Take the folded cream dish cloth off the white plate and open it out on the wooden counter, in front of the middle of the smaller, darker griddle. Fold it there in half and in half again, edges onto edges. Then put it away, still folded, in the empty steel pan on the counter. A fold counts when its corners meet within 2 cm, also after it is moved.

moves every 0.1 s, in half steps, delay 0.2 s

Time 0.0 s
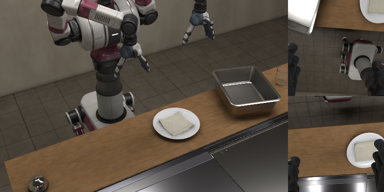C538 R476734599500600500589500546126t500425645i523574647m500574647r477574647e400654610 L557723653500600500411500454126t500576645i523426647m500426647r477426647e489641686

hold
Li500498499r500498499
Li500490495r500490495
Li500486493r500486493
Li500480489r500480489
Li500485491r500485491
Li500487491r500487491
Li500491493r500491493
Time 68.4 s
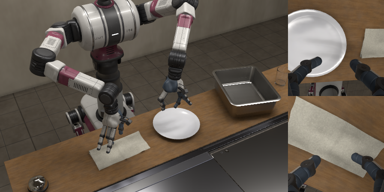C538 R459785546505600497447500415054t500463645i523601631m500535646r477603629e386708579 L521769579489598485417482447049t500534645i523400632m500467647r477400631e540678659

R504556501501550503500 L552482522515418510500e520496520
R500558500500538500500 L551482524513416509500e523498523
R500552500500522500500 L551482524513418509500e525500524
R500542500500510500500 L552482522513420509500e520498520
R500534500 L551482521512422508500e522500521
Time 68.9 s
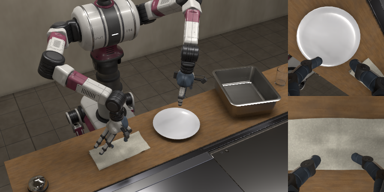C538 R461797547500600500414500449054t500463645i523601631m500535646r477603629e394714578 L537763586490599491487490401048t500533645i523397629m500468647r477400631e547677666

R498520499 L540486519510434507500
L532490514508450505500e513502513
L519496508505472503500e507502507
R500504500t500504500i500502498m500496500 L506500502502490501500e505502503
Rt500505500
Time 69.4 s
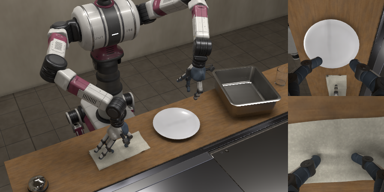C538 R461803546500600500413500451054t500463645i523601631m500535646r477603629e395716578 L547759591488599493542499409048t500533645i523398629m500468647r477400631e551676670

Rm500495500
Rt500505500m500496500
Rt500505500m500496501
Rt500505500m500496501
Rt500505500m500496500
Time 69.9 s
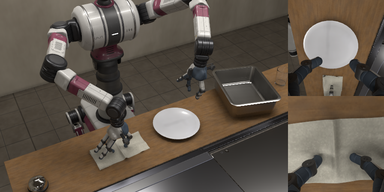C538 R461803546500600500413500451047t500467645i523600631m500531646r477603629e395716578 L548759591487599493546500411048t500533645i523398629m500468647r477400631e551677670

Rt500505500m500495500
Rt500505500m500495500
Rt500505500m500495500
Rt500505500m500495500
Rt500505500m500495500
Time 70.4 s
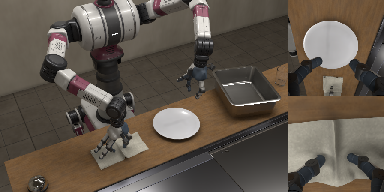C538 R461803546500600500413500451037t500472645i523600631m500527646r477603629e395716578 L548759591488599493546500411048t500533645i523398629m500468647r477400631e551677670

Rt500505500m500496500
Rt500505500m500496500
Rt500505500m500496500
Rt500505500m500496500
Rt500505500m500496500
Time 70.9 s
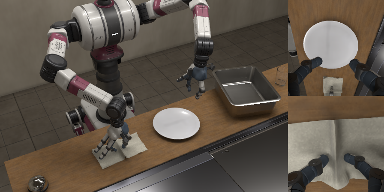C538 R461803546500600500413500451025t500478645i523600631m500521646r477603629e395716578 L548759591488599493546500411048t500533645i523398629m500468647r477400631e551677670

Rt500505500m500496500
Rt500505500m500496500
Rt500504500m500496500
Rt500504500m500496500
Rt500504500m500496500
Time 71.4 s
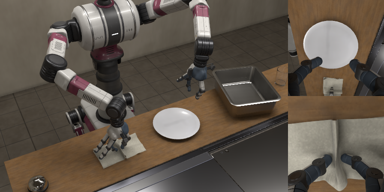C538 R461803546500600500413500451012t500485645i523600631m500515646r477603629e395716578 L548759591488599493546500411048t500533645i523398629m500468647r477400631e551677670

Rt500504500m500496500
Rt500504500m500496500
Rt500504500m500496500
Rt500504500m500496500
Rt500504500m500496500
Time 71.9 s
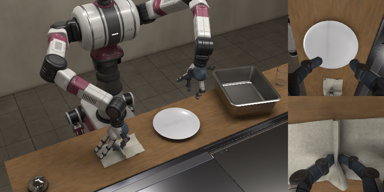C538 R461803546500600500413500451002t500490644i523600631m500510646r477603629e395716578 L548759591488599493546500411048t500533645i523398629m500468647r477400631e551677670

Rt500499500m500495500
Rt500506497i500502498m500491496
Rt500516492i500499501m500477488r500497503
Rt500525486i500496503m500466477r500494505
Rt500526485i500493505m500463475r500492506
Ri500493505r500494505
Ri500493505r500494505
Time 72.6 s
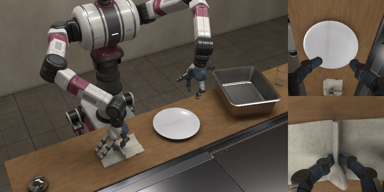C538 R461803546500600500413500451000t500491645i523597634m500509647r477599633e395716578 L548759591488599493546500411048t500533645i523398629m500468647r477400631e551677670

Ri500493504r500493505
Ri500493504r500495504
Ri500493504r500497502
Ri500493504r500497502
Ri500493504
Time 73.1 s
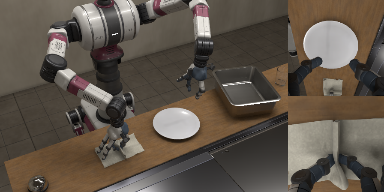C538 R461803546500600500413500451000t500491645i523587641m500509647r477590639e395716578 L548759591488599493546500411048t500533645i523398629m500468647r477400631e551677670

hold
Ri500497501
hold
Ri500499500
R499500502499500502500
R499482502497500505500
R502460501495500508500
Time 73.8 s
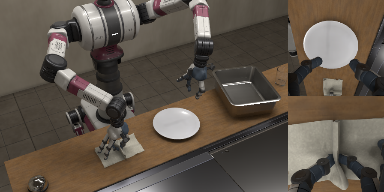C538 R461803546500600500413500451000t500491645i523578645m500509647r477587641e395715578 L548759591488599493546500411048t500533645i523398629m500468647r477400631e551677670

R502446501492500512500
R502448501494500513500
R502468501
hold
R500500500
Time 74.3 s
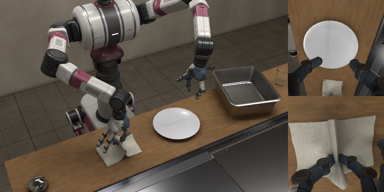C538 R461793547492600495413491451000t500491645i523578645m500509647r477587641e397709579 L548759591488599493546500411048t500533645i523398629m500468647r477400631e551677670

hold
R498498499498500503500
R492486495493500514500
R484472492485500526500
R477462487480500535500
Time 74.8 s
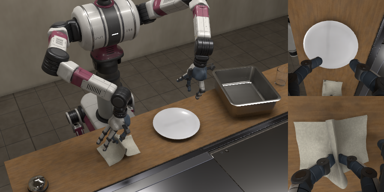C538 R461791546489599494413487451000t500491645i523578645m500509647r477587641e398708579 L548759591488599493546500411048t500533645i523398629m500468647r477400631e551677670

R474458485477500542500
R473454482476500544500 L500500500
R475456484476500544500
R484464492477500542500
R497476501477500538500
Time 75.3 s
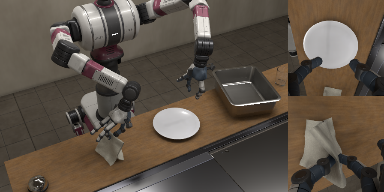C538 R454780542457587476424450457000t500492645i523578645m500509647r477587641e409701583 L548759591488599493546500411048t500533645i523398629m500468647r477400631e551677670

R521500512485500526500
R539522521
R546534525
R546536525
R545536527501498498500
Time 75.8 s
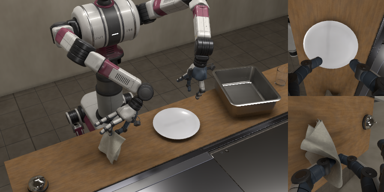C538 R457779544438571466438429465000t500492644i523578645m500509647r477587641e425702588 L548759591488599493546500411048t500533645i523398629m500468647r477400631e551677670

R543536526
R541536525501500496500
R540536524501500496500
R539532521501500496500
R536530519502500497500
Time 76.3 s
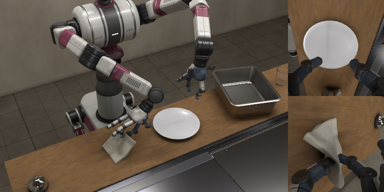C538 R469788551440572466437431465000t500492644i523578645m500509647r477587641e435711593 L548759591488599493546500411048t500533645i523398629m500468647r477400631e551677670

R531528518502500497500
R530528517502498497500
R528526516501498496500
R528524516501500496500
R529522514502500497500
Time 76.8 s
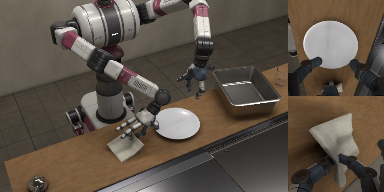C538 R478796556442575467435433463000t500492644i523578645m500509647r477587641e443719597 L548759591488599493546500411048t500533645i523398629m500468647r477400631e551677670

R526522515502500497500
R515514510
R505506503
hold
hold
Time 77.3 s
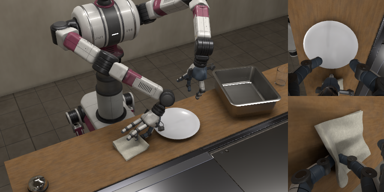C538 R484801559444576468433435463000t500492644i523578645m500509647r477587641e447725602 L548759591488599493546500411048t500533645i523398629m500468647r477400631e551677670

Rm500463475
Rt500516491i500506497m500473484r500504497
Rt500499498i500517491m500494495r500511492
Rt500487500i500518489m500510499
Rt500485501i500515490m500513500r500509493
Rt500485501i500506495m500515501r500506495
Rt500492501i500505496m500507501r500505495
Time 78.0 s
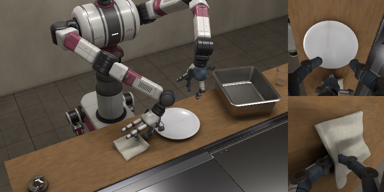C538 R484801559444576468433435463003t500489644i523593637m500509645r477596635e448725602 L548759591488599493546500411048t500533645i523398629m500468647r477400631e551677670

Rt500492501i500505496
R503502502501500498500i500504496m500499501r500502498
R516492508505500492500t500492502m500499500r500502498
R528478516511500483500t500487502i500503497m500504500
R530460517513500477500m500504500
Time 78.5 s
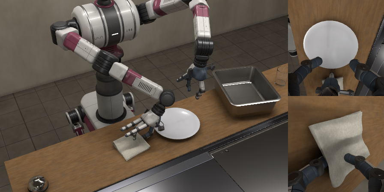C538 R484801560445577468433436462024t500480644i523600631m500522647r477599632e447724602 L548759591488599493546500411048t500533645i523398629m500468647r477400631e551677670

R523444513514500476500t500497500i500504496
R514428507515500474500t500501500i500504496
R500418500518500473500t500500499m500503500r500503498 L497502498
R478420486518500473500 L479506488
R458430470516500472500t500499500r500504496 L458510477
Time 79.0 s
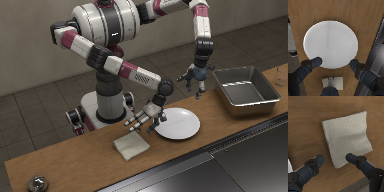C538 R491787563463590478421457456037t500471645i523600632m500525647r477599633e437709594 L548759591487599493546500411048t500533645i523398629m500468647r477400631e551677670

R434450454515502474500 L435516464
R421470446514502478500r500502498 L420520457e471520457
R415482440512500482500 L414524456500498500500e468524455
R415486439511500483500 L415524454
R413484440511500483500 L414522453
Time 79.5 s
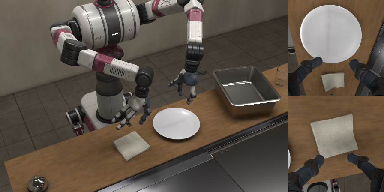C538 R478774555483598490415480452040t500470645i523600632m500528647r477602629e414701584 L535763584488599494546500411048t500533645i523398629m500468647r477400631e546679663

R413484440511500483500 L411522453
R415484439511500483500 L411522453
R417486441509500482500 L414524453e445538452
R414486441509500482500 L414522453e446542458
R414484441509500482500 L414522453
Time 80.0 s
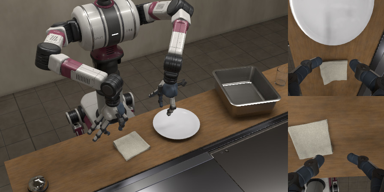C538 R456769539499600500413499451040t500470645i523600632m500528647r477603629e389702580 L512769572488599494547500411048t500533645i523398629m500468647r477400631e532686650

R417484441511500483500 L415522454
R419486444511500483500 L418522458498498499500e435554464
R433490453507500486500 L430520464
R449492464505500489500 L449514471
R473496482 L472508484499500502500
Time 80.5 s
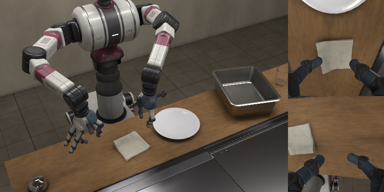C538 R432765522518598510415520452040t500470645i523600632m500528647r477603629e374707580 L487775559488599494547500412048t500533645i523398629m500468647r477400631e512701637

hold
hold
hold
hold
R501500498 Le513514499
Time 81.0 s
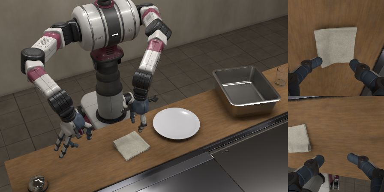C538 R427764519521597512416524452040t500470645i523600632m500528647r477603629e374708580 L482777556488599493547500412048t500533645i523398629m500468647r477400631e508705636

Le520526499
Le518528498
Le516528498
Le514532497
Le511530498
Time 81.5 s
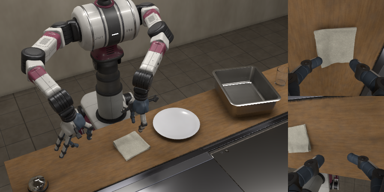C538 R427764519521597512416524452040t500470645i523600632m500528647r477603629e374708580 L482777556488599493547500412048t500533645i523398629m500468647r477400631e511708636

L491508496498498503500
L476518489493496507500e502526497
L459530483490494512500
L446540476486492517500
L439544472484490521500
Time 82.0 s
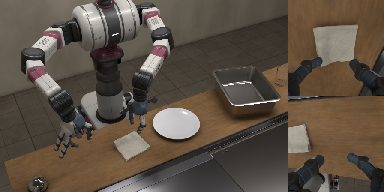C538 R427764519521597512416524452040t500470645i523600632m500528647r477603629e374708580 L480778555485599491549499413048t500533645i523398629m500468647r477400631e513716635

L439546472482490520500
L449548476485492516500
L465548484490494512500
L481544492
L492540497498500503500
